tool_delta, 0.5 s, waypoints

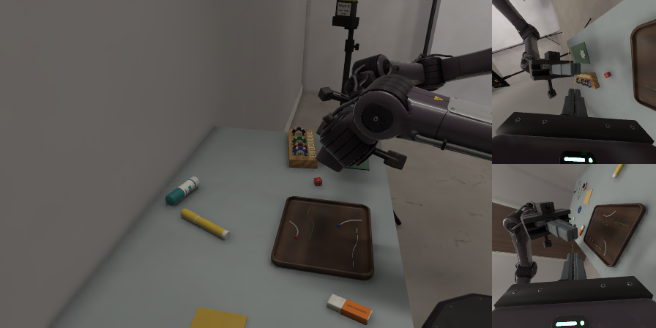R 231 328 746, -21 26 -94, -30 90 31, 1. L 184 309 743, 16 37 91, -48 84 -26, 0. Camera 462, 0 44 90, 100 0 0

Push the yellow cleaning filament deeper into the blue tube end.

R500500500500500500504 L500504500507503474505
